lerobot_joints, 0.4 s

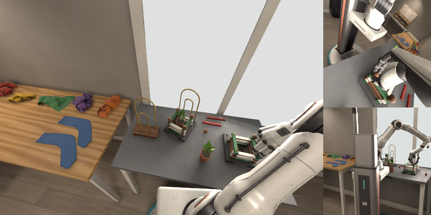R joints 54 34 87 -26 116 159, 356 -361 144, -1 1 -100, -26 97 1, 15, tips 21 49 176, 34 83 178, 9 88 178, -15 61 79, -31 59 72. Torso joints 502. Base. Camera 22 158 792, 71 3 -70, 4 -100 0
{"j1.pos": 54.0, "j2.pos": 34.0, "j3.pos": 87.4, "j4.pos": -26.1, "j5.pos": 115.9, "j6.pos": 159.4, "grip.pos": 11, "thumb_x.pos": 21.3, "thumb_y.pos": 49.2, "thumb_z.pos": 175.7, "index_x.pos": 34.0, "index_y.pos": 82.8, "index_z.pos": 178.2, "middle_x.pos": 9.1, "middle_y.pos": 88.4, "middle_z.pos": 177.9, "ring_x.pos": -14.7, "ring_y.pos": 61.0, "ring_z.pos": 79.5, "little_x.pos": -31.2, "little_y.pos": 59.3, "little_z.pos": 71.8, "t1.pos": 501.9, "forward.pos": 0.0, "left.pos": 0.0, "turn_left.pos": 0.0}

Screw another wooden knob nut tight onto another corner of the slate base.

{"j1.pos": 52.4, "j2.pos": 34.6, "j3.pos": 86.3, "j4.pos": -30.5, "j5.pos": 117.8, "j6.pos": 153.3, "grip.pos": 14, "thumb_x.pos": 21.5, "thumb_y.pos": 46.4, "thumb_z.pos": 175.9, "index_x.pos": 34.2, "index_y.pos": 85.0, "index_z.pos": 178.4, "middle_x.pos": 9.0, "middle_y.pos": 91.6, "middle_z.pos": 178.3, "ring_x.pos": -15.0, "ring_y.pos": 61.4, "ring_z.pos": 79.1, "little_x.pos": -30.3, "little_y.pos": 58.8, "little_z.pos": 72.5, "t1.pos": 501.9, "forward.pos": 0.0, "left.pos": 0.0, "turn_left.pos": 0.0}
